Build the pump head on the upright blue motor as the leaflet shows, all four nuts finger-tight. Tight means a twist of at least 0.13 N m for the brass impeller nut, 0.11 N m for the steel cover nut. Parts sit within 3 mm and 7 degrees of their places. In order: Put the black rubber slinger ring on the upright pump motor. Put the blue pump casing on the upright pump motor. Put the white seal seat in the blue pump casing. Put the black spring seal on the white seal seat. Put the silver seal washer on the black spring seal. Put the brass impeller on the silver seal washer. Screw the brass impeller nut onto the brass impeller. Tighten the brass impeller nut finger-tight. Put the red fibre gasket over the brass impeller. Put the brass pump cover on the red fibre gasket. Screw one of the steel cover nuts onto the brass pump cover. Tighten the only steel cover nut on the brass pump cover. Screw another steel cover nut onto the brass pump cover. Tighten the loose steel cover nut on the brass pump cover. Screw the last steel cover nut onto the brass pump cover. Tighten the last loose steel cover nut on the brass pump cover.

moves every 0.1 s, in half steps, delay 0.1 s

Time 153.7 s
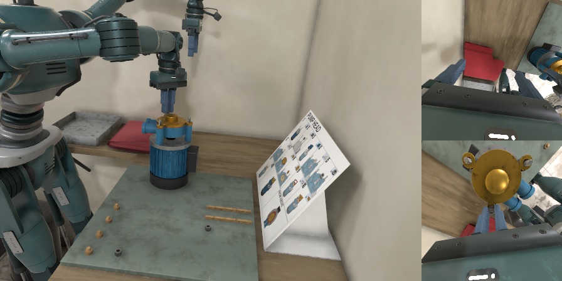C522 R472579501499600501419500441013e453518428 L486542570500600500491500400110e417488599

R500502500499618498500
R500502500500618500500
R500502500499618498500e495478504
R500502500499618498500
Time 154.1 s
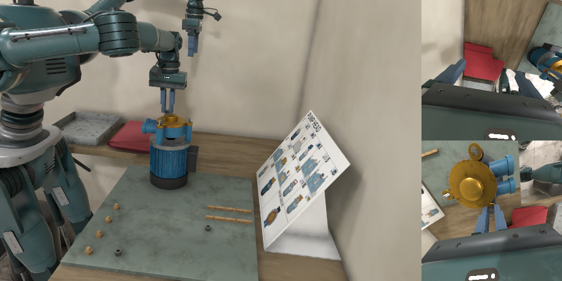C522 R472579501500600501402500522013e452516429 L486542570500600500491500400110e417488599

R502502499499616498500
R502502499499618498500
R502500499499618498500
R502500499499618498500
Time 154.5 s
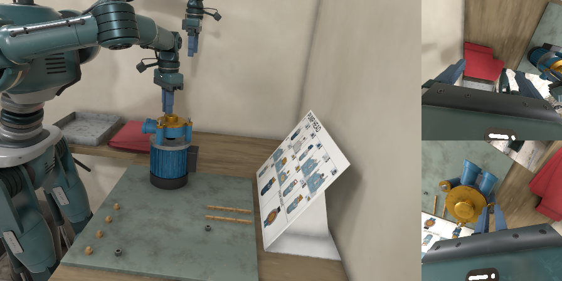C522 R472579501501600501452500588013e451512430 L486542570500600500491500400110e417488599

R502500499499618498500e491474511
R502500499499616498500
R502500499499618498500
R502500499499618498500
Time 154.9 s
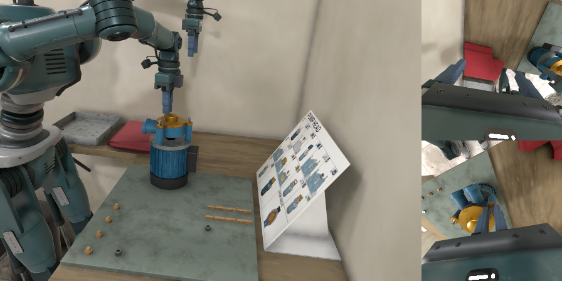C522 R471579501500600500534500594013e450507432 L486542570500600500491500400110e417488599

R502500499499616498500
R502500499499606498500
R502500499499588498500
R502500499499554498500
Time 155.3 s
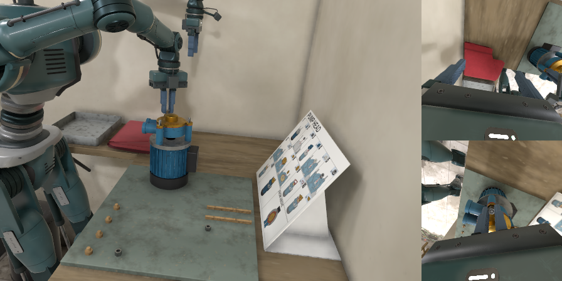C522 R471579501500600500592500540013e448503434 L486542570500600500491500400110e417488599

hold
hold
hold
R502500499499500498510
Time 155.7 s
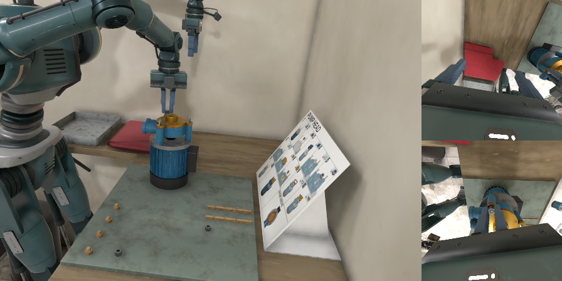C522 R471579501500600499599500517013e447501434 L486542570500600500491500400110e417488599

hold
hold
R500500500
R500500500500476500500
